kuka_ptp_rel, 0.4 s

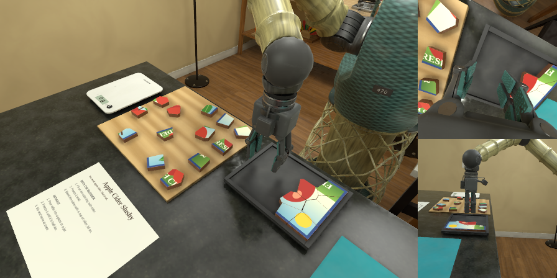R joints 135 28 42 97 -51 -68 46, 767 -149 66, 1 1 -100, 3 100 1, 56. Torso joints 593. Camera 1183 5 505, -58 -46 -68, -62 78 0

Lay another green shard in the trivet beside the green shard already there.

PTP_REL {A1 2.91, A2 6.00, A3 -6.16, A4 0.44, A5 -1.13, A6 -0.01, A7 6.89}
